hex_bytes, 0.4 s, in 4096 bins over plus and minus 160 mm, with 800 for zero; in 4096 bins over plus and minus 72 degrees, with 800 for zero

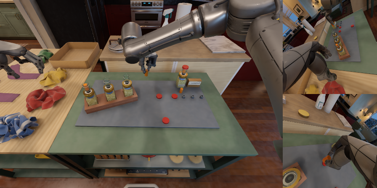R 29 374 548, -1 100 -1, 72 1 69, 6, tips 16 35 134, 17 66 135, 7 47 72, -11 45 64. L -477 295 409, 0 100 0, -85 0 -53, 67, tips 12 -9 134, 25 -93 136, 7 -93 135, -11 -43 71. Base. Head 0 46. Camera 600, 0 72 69, 100 0 0

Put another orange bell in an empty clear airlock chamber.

A8A4C66DE80A804802FFF80080080080080080080080080080080080080080080080080080058D800800800800800800800800800800800800800800800800800
